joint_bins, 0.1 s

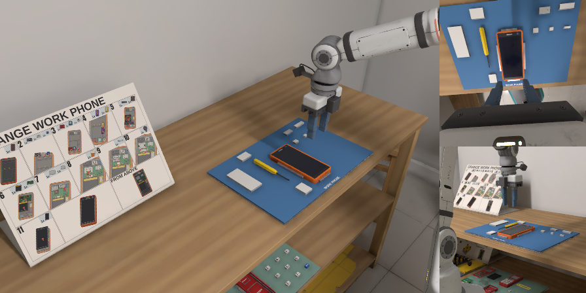R joints 3 12 104 0 64 15, 530 -26 150, 0 0 -100, -30 -95 0, 44. Torso joints 347. Camera 306 948 775, 39 -72 -58, -88 -47 0

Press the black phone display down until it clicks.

done
